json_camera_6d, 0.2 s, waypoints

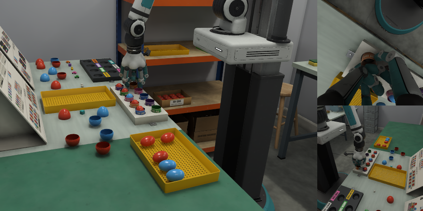R -107 -89 1432, -5 87 49, 2 49 -87, 20, tips 0 29 98, 23 -4 147, 5 -12 114, -6 -11 115, -24 -6 148. Camera 527, 5 -92 -39
{"arm": {"position": [-0.107, -0.089, 1.432], "rotation": [0.999, 0.034, 0.041, 0.019, 0.495, -0.869], "gripper": 0.020, "thumb": [0.000, 0.029, 0.098], "index": [0.023, -0.004, 0.147], "middle": [0.005, -0.012, 0.114], "ring": [-0.006, -0.011, 0.115], "little": [-0.024, -0.006, 0.148]}}

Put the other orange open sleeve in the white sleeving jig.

{"arm": {"position": [-0.107, -0.089, 1.432], "rotation": [0.999, 0.033, 0.040, 0.018, 0.495, -0.869], "gripper": 0.022, "thumb": [0.000, 0.028, 0.100], "index": [0.011, -0.006, 0.142], "middle": [-0.008, -0.013, 0.102], "ring": [0.008, -0.013, 0.103], "little": [-0.009, -0.005, 0.141]}}
